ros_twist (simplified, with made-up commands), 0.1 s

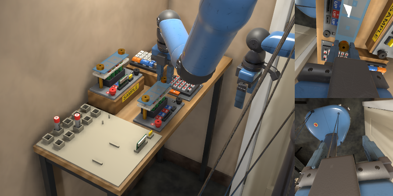R 151 -217 98, 0 0 -100, 0 -100 0, 94. L 429 -132 109, 0 0 -100, 99 12 0, 27. Base. Camera -169 864 876, 45 -67 -60, -82 -58 3

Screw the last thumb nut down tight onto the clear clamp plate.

right_twist: {linear: {x: 0.000, y: 0.000, z: 0.000}, angular: {x: 0.00, y: 0.00, z: 0.00}}
right_gripper: {position: 0.094}
left_twist: {linear: {x: 0.000, y: 0.000, z: 0.000}, angular: {x: 0.01, y: 0.00, z: -2.01}}
left_gripper: {position: 0.022}
cmd_vel: {linear: {x: 0.000, y: 0.000}, angular: {z: 0.00}}
